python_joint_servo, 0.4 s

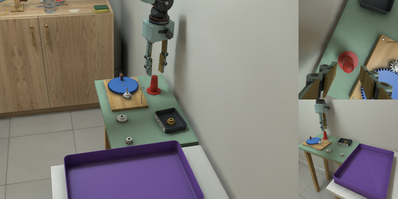R joints -12 68 50 0 62 84, 1057 217 928, -1 -1 -100, -95 -30 1, 56. Torso joints 219. Camera 611 -1239 1830, 23 78 -58, 97 -25 5
arm.servo_j([-0.209, 1.186, 0.880, -0.004, 1.089, 1.473])
arm.gripper.move(0.056)
torso.move(0.219)

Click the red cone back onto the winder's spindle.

arm.servo_j([-0.208, 1.192, 0.902, -0.003, 1.049, 1.471])
